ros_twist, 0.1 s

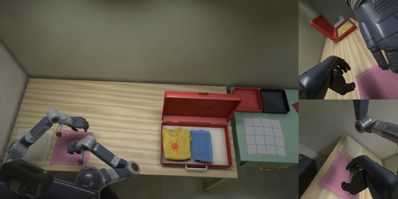R 305 -44 933, 0 0 -100, 15 99 0, 39, tips 15 20 124, 21 74 125, 4 74 125, -13 75 122, -27 77 109. L 459 -50 933, 0 1 -100, -6 100 1, 40, tips 15 -19 125, 21 -74 125, 4 -75 126, -13 -75 121, -27 -77 110. Base. Camera -106 -456 2450, 46 -3 -89, -1 -100 3

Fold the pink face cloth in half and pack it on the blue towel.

right_twist: {linear: {x: 0.000, y: 0.000, z: 0.000}, angular: {x: 0.00, y: 0.00, z: 0.00}}
right_gripper: {position: 0.039}
right_thumb: {thumb_x: 0.000, thumb_y: 0.000, thumb_z: 0.000}
right_index: {index_x: 0.000, index_y: 0.000, index_z: 0.000}
right_middle: {middle_x: 0.000, middle_y: 0.000, middle_z: 0.000}
right_ring: {ring_x: 0.000, ring_y: 0.000, ring_z: 0.000}
right_little: {little_x: 0.000, little_y: 0.000, little_z: 0.000}
left_twist: {linear: {x: 0.000, y: 0.000, z: 0.000}, angular: {x: 0.00, y: 0.00, z: 0.00}}
left_gripper: {position: 0.040}
left_thumb: {thumb_x: 0.000, thumb_y: 0.000, thumb_z: 0.000}
left_index: {index_x: 0.000, index_y: 0.000, index_z: 0.000}
left_middle: {middle_x: 0.000, middle_y: 0.000, middle_z: 0.000}
left_ring: {ring_x: 0.000, ring_y: 0.000, ring_z: 0.000}
left_little: {little_x: 0.000, little_y: 0.000, little_z: 0.000}
cmd_vel: {linear: {x: -0.007, y: 0.174}, angular: {z: 0.00}}
